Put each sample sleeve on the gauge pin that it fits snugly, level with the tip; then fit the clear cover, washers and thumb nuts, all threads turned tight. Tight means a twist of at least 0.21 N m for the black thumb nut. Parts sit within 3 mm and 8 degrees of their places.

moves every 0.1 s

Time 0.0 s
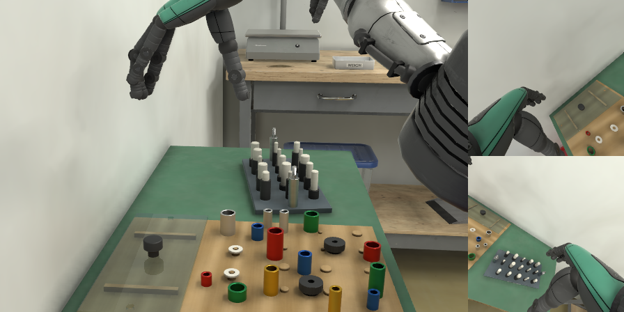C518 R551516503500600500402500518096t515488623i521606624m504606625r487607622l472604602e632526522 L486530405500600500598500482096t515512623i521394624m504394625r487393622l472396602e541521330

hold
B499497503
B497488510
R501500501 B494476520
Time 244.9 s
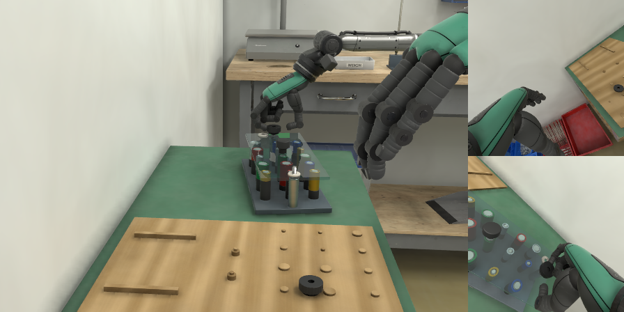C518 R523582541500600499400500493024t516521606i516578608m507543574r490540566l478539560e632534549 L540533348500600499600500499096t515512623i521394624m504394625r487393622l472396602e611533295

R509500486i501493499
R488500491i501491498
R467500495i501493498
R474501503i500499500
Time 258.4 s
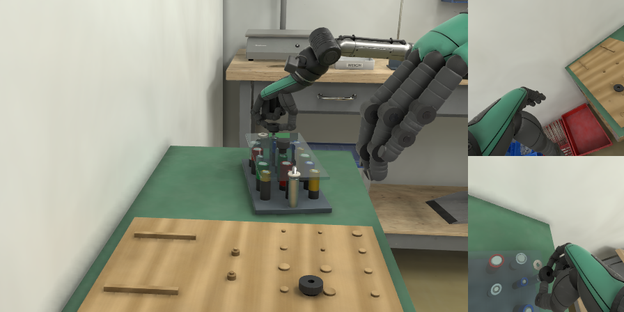C518 R521581541500600500419500558016t517525606i517568607m507543572r490540564l479539558e624540549 L540533347500600500600500499096t515512623i521394624m504394625r487393622l472396602e612533295

Rt500507499i501492498m500500497r500500497
Rm500500497r500500497l501500497
Rt501507498m500500497l500500498
Rm500500497r500500497l500500498
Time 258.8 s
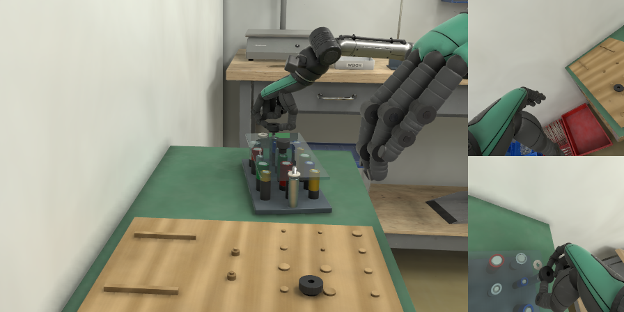C518 R521581541500600500419500558015t517526606i517568608m507543568r490540561l479540555e624540549 L540533347500600500600500499096t515512623i521394624m504394625r487393622l472396602e612533295

R500500499500492500500m500500497l500500498
R500500499500479500500m500500497r500501497l500501498
R500500500500470500500
R500500500500467500500i501491496m500501498l500501498
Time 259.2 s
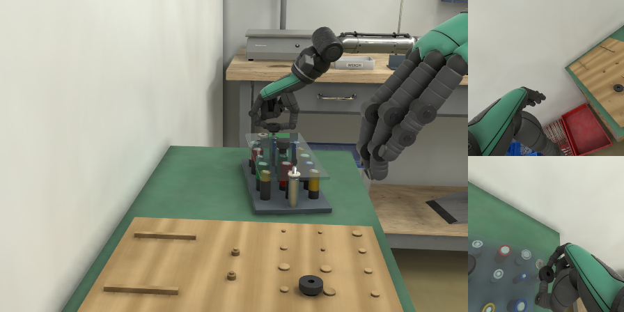C518 R520581541500600500404500529015t517526606i517568608m507543565r490541558l478541553e628536549 L540533347500600500600500499096t515512623i521394624m504394625r487393622l472396602e612533295

R500500500500466500500m500501498r499501498
R499500500500466499500
R499500500500467499500
R499499499500467500500
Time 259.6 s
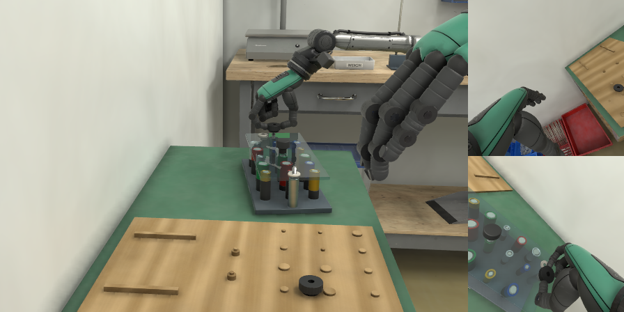C518 R520581541501600500402500480016t518526606i517568608m507544563r490542556l478541551e628536549 L540533347500600500600500499096t515512623i521394624m504394625r487393622l472396602e612533295

R499499499500466500500
R499499499500466500500
R499500499501466500500
R499500500501466500500
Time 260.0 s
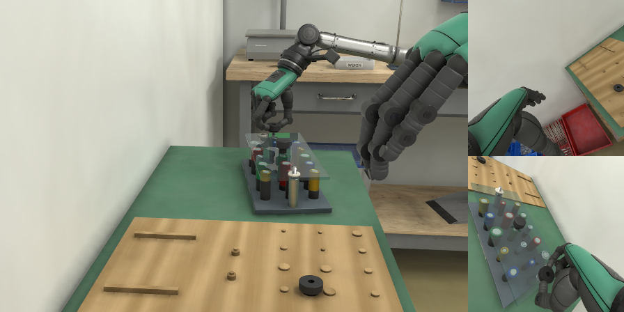C518 R520580541500600500424500435016t518525607i517567608m507544563r490542556l478541551e619545547 L540533347500600500600500499096t515512623i521394624m504394625r487393622l472396602e612533295

R499499500500466499500
R499499499500466499500
R500500499501467499500
R500500499501467499500
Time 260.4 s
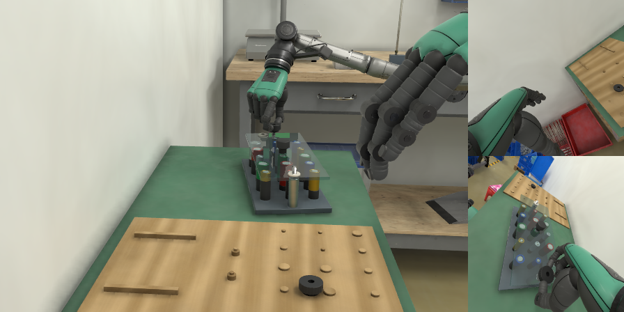C518 R520580541499600499464499407016t518525607i517567607m507544563r490542556l478541551e603552542 L540533347500600500600500499096t515512623i521394624m504394625r487393622l472396602e612533295

R500499499501474499500
R500499499501487499500
hold
R500499500
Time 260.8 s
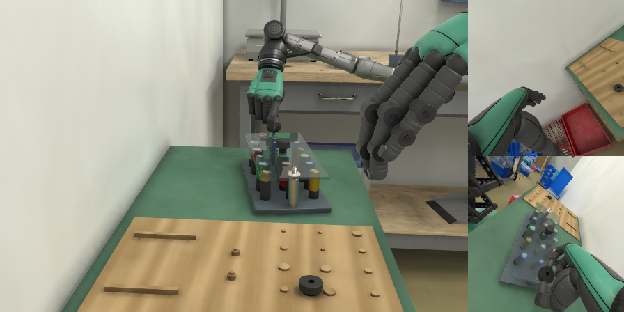C518 R520580540500600499482499402016t518525607i517567607m507544563r490542556l478541551e595552537 L540533347500600500600500499096t515512623i521394624m504394625r487393622l472396602e612533295

R500499500501500500500
hold
hold
R500499500
R500497500
